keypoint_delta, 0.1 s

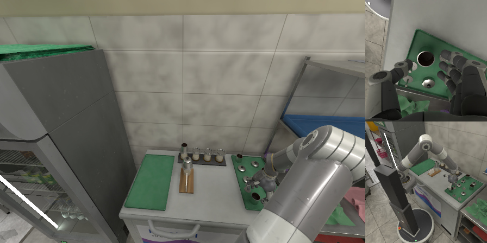R 455 805 461, -1 100 3, -27 -3 96, 64, tips 0 -45 176, 30 43 178, 0 42 178, -30 42 178. Base. Camera 902, 0 53 84, 100 0 0

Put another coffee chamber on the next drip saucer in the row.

R499510501499500504501500496t500501500i500501500m500500500r500500500 B500500500
